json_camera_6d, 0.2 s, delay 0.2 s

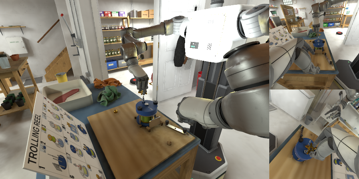R 42 10 696, 5 90 43, 49 35 -80, 9, tips 15 30 134, 17 64 136, 7 49 68, -11 46 60. L 192 96 420, 30 56 77, 77 34 -55, 36, tips 12 -13 134, 16 -84 135, 6 -47 81, -11 -43 71. Base. Camera 498, -4 -90 -43
{"right": {"position": [0.042, 0.010, 0.696], "rotation": [0.871, -0.253, 0.421, 0.489, 0.355, -0.797], "gripper": 0.009, "thumb": [0.015, 0.030, 0.134], "index": [0.017, 0.064, 0.136], "middle": [0.007, 0.049, 0.068], "ring": [-0.011, 0.046, 0.060]}, "left": {"position": [0.192, 0.096, 0.420], "rotation": [0.565, -0.757, 0.329, 0.768, 0.335, -0.546], "gripper": 0.036, "thumb": [0.012, -0.013, 0.134], "index": [0.016, -0.084, 0.135], "middle": [0.006, -0.047, 0.081], "ring": [-0.011, -0.043, 0.071]}, "base": [0.000, 0.000, 0.000]}

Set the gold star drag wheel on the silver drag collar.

{"right": {"position": [0.038, 0.004, 0.695], "rotation": [0.899, -0.320, 0.298, 0.406, 0.360, -0.840], "gripper": 0.000, "thumb": [0.015, 0.046, 0.130], "index": [0.020, 0.047, 0.129], "middle": [0.007, 0.048, 0.068], "ring": [-0.011, 0.046, 0.061]}, "left": {"position": [0.175, 0.076, 0.443], "rotation": [0.743, -0.565, 0.358, 0.650, 0.483, -0.587], "gripper": 0.028, "thumb": [0.013, -0.019, 0.134], "index": [0.016, -0.075, 0.135], "middle": [0.006, -0.047, 0.080], "ring": [-0.011, -0.044, 0.070]}, "base": [0.000, 0.000, 0.000]}
